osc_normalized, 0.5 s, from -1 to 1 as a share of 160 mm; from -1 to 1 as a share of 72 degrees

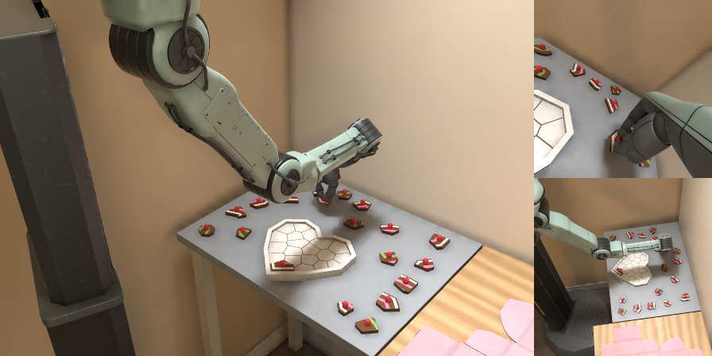R 573 337 857, 0 0 -100, -15 99 0, 0, tips 19 42 149, 22 70 150, 8 53 79, -13 50 71. Camera -115 -803 1719, 35 78 -52, 90 -43 -4

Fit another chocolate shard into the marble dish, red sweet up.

[-0.116, -0.058, 0.133, -0.001, -0.002, -0.355, 1.00, 0.000, 0.000, 0.000, 0.000, 0.000, 0.000, -0.001, 0.007, -0.006, 0.000, 0.005, -0.009]
